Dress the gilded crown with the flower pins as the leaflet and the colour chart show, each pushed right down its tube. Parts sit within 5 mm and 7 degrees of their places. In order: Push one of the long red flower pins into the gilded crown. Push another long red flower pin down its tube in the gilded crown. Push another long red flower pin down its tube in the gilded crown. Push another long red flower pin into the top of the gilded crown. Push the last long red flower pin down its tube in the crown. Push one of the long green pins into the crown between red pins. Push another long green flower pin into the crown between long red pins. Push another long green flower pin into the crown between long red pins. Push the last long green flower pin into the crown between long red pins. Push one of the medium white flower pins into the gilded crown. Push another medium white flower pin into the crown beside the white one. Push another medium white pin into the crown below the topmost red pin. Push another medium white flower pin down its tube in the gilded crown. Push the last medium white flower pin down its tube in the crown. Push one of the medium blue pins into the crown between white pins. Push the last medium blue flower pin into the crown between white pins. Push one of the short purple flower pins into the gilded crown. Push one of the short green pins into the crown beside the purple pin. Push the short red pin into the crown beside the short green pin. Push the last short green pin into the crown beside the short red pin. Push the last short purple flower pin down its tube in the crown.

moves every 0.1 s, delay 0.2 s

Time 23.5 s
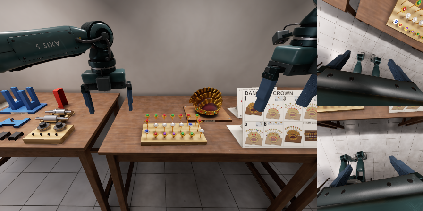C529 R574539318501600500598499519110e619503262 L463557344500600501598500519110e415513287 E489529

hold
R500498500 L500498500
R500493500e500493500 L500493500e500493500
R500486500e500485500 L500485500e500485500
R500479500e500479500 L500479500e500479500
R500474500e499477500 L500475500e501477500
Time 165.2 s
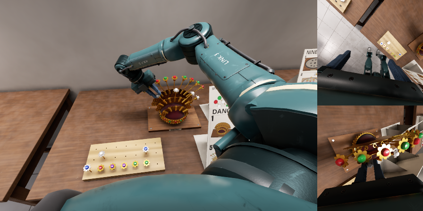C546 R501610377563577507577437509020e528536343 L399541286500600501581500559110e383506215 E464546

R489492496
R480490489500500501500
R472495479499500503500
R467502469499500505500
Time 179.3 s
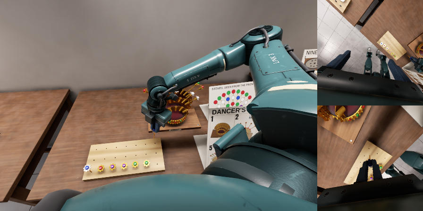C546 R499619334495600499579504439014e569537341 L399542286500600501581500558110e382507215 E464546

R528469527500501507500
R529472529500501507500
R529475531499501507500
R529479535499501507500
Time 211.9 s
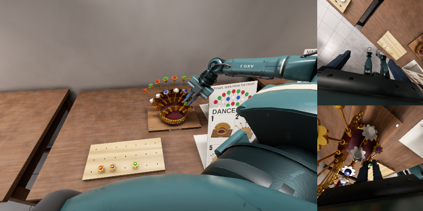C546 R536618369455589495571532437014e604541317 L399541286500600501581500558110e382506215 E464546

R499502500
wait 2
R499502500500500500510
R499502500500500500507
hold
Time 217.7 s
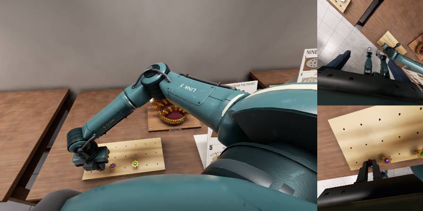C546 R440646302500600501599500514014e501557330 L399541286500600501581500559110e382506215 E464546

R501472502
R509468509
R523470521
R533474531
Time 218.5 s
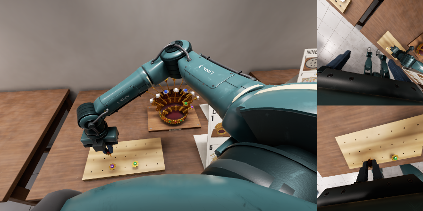C546 R453628314499600501599500514014e517544340 L399541286500600501581500558110e382506215 E464546

R541482532e549487507
R543483532500501500500e550488503
R544485531e551490500 Le501497499
R545487530e551493496
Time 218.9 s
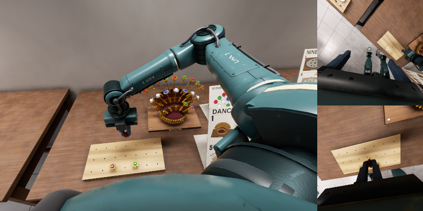C546 R470619329500600500599500513014e538537345 L399541286500600501581500559110e382506215 E464546

R544488530e548494493
R545489530500501500500e549498489
R545489532e545498487
R545490532
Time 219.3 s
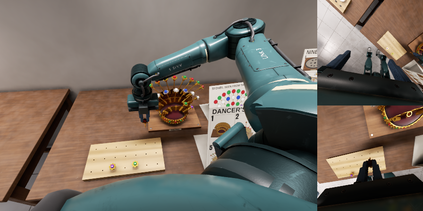C546 R489613342500600500599500512014e560533343 L399541286500600501581500558110e383506215 E464546

R544489533
R542491532
R538491531
R531494526501500500500
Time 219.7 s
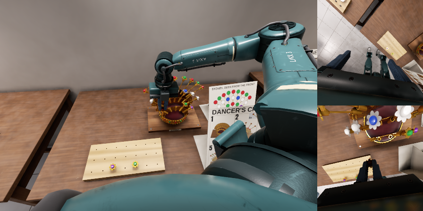C546 R508609355500600500599500512014e579534337 L399542286500600501581500559110e382506215 E464546

R523496519
R514499512
R507500506
R503501502
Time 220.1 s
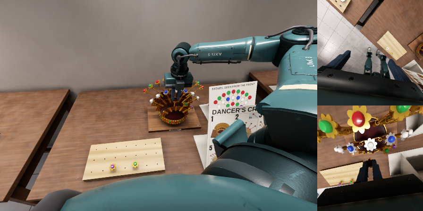C546 R522607366500600500599500512014e588535332 L399541286500600501581500559110e382506215 E464546

hold
hold
hold
hold
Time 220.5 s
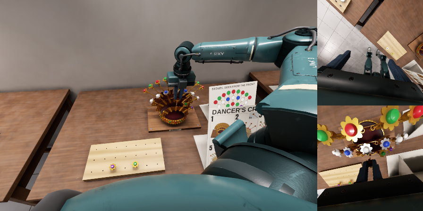C546 R524607367500600500599500511014e589535331 L399541286500600501581500559110e383506215 E464546

hold
R499501502501500498500
R499503504502500497500
R500505503
R500507501
R500507500
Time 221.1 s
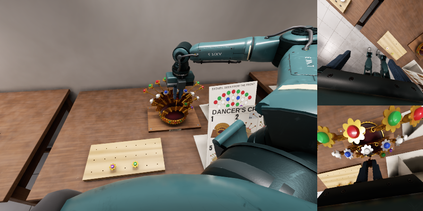C546 R524607368503600502599497511014e587535332 L399542286500600501581500559110e383506215 E464546

R500507500
R500509500
R500512500
R501513500
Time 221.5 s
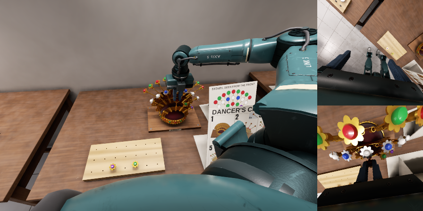C546 R524611368503600502599497511014e587536333 L399541286500600501581500558110e383506215 E464546

R501512500
R500508500
R500506500
hold
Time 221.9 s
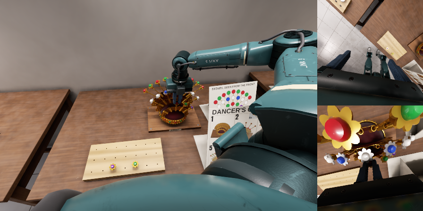C546 R524616368503600502599497512014e586537333 L399541286500600501581500558110e383506215 E464546

hold
hold
R501502500499501499510
R501502500500501499507
R500502500500500500500e498496500
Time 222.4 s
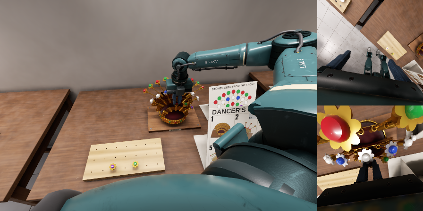C546 R524616369502600502599497511014e586537334 L399542286500600501581500558110e383506215 E464546

Re500497500
R500499500
R500494500
R497490496
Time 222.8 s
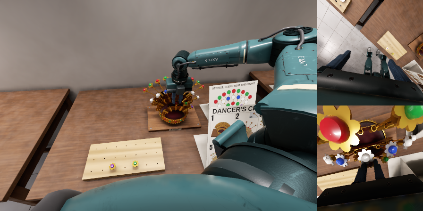C546 R524615369503600502599497511021e585536334 L399541286500600501581500559110e383506215 E464546

R491487488
R483492479
R475500469
R471506462499500500500
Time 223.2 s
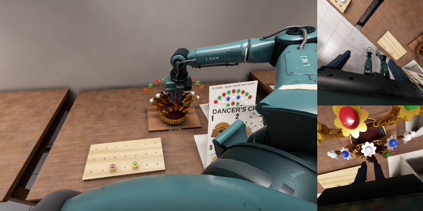C546 R521611365503600502599497511021e586535333 L399541286500600501581500558110e383506215 E464546

R470509460e478498511
R470510460499499500500
R470511460
R471515461499499501500
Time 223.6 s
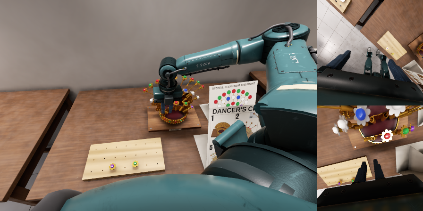C546 R509614350503600502599497511021e579534337 L399540286500600501581500559110e383506215 E464546

R471518462
R472519463499500501500
R471521463499499501500
R472522463499499501500e459511507
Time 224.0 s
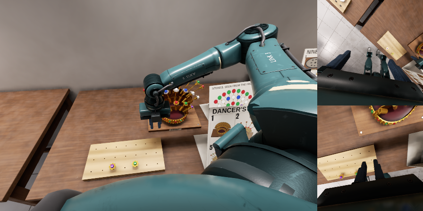C546 R496620333502600501599498512021e566536342 L399540286500600501581500558110e383506215 E464546

R472522464
R474520466
R476519468
R480516474
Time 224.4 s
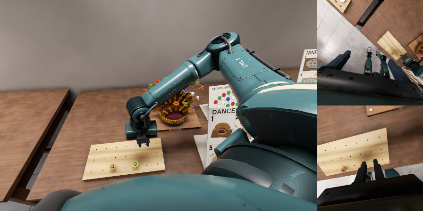C546 R484631318501600500599499513021e548542345 L399541286500600501581500559110e383506215 E464546

R486512481
R492508489
R496505495
hold
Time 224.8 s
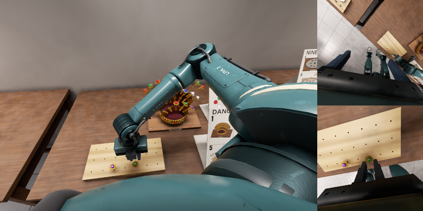C546 R477637308501600501599499513021e534549344 L399541286500600501581500559110e383506215 E464546

R500501500
hold
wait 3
R500510500
R500519499499500500500
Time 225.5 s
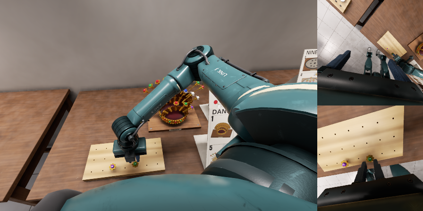C546 R476638307500600501599500513021e533550343 L399541286500600501581500558110e383506215 E464546

R500520499
R499514500
R500510500
R500507500
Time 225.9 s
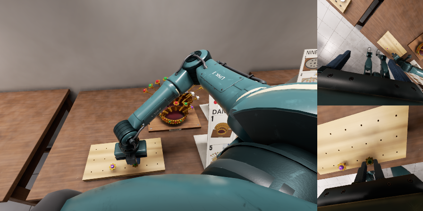C546 R476644307500600500599500513021e532554343 L399541286500600501581500559110e383506215 E464546

R500504500
hold
hold
R500501500500500500479
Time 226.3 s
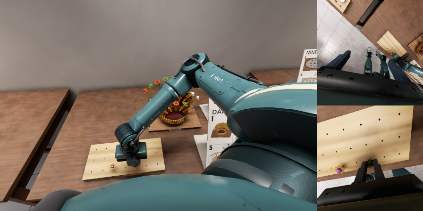C546 R476647307500600500599500513021e532556342 L399541286500600501581500559110e383506215 E464546

hold
hold
hold
R500498499
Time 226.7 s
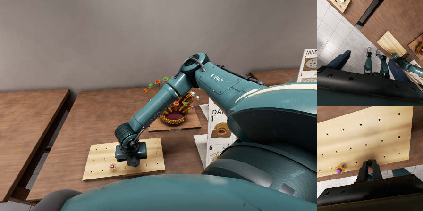C546 R476647307500600500599500514014e532556342 L399541286500600501581500559110e383506215 E464546

R500493499
R500483500
R500473502e505481505
R504468510500500499500e511476506
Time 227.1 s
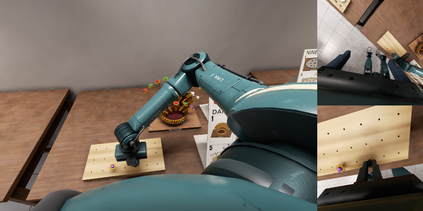C546 R476645306500600500599500513014e532555342 L399541286500600501581500559110e383506215 E464546

R512467525500500497500e522474506
R519469537501500495500e529474505
R521472542501500493500e527476503
R522473544501500490500e520478501 Le500500501
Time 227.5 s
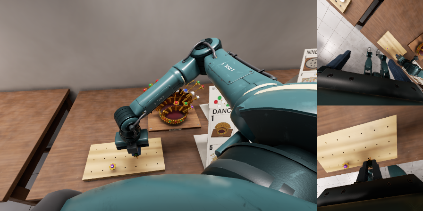C546 R479631314503600500599497513014e537546345 L399541286500600501581500558110e383506215 E464546

R522474544502501486500
R523477544503501484500
R525480546502500484500
R526484547502500486500
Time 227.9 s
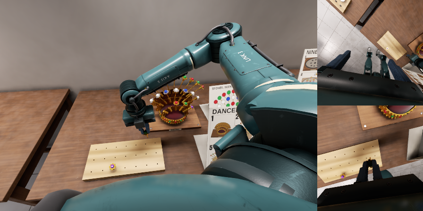C546 R489619332519598502597481512014e546536345 L399541286500600501581500558110e383506215 E464546

R527486548502500489500
R526487545502500492500
R523489541502500495500
R520492534501500496500e506494499
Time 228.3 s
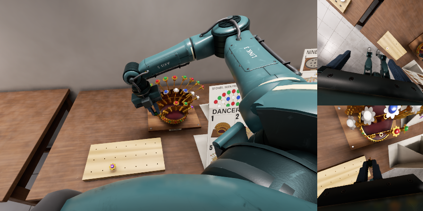C546 R500612352537593504592463511014e549532345 L399541286500600501581500559110e383506215 E464546

R515496526501500497500
R509498516
R506500507
R503501503
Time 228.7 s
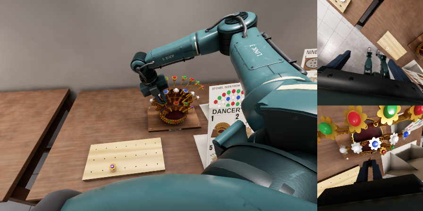C546 R508609365542591505590458510014e552530344 L399541286500600501581500559110e383506215 E464546

hold
hold
hold
hold
hold
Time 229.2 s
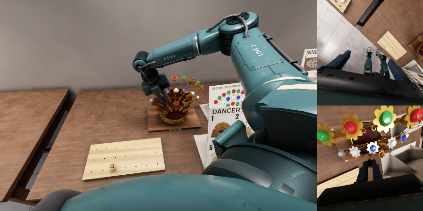C546 R509609366542591505590458510014e553530344 L399541286500600501581500559110e383506215 E464546

R500502501499501498500
R501504503499501497500
R503506503
R503507501
R504510500500500498500
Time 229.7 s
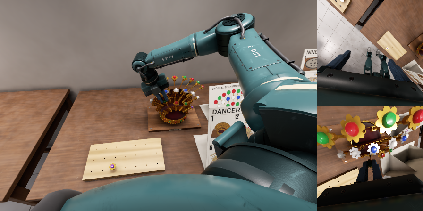C546 R509610367544590504589456510014e551531345 L399541286500600501581500559110e383506215 E464546

R505512500500500496500
R505513501500500496500
R505512501500500496500
R504509500
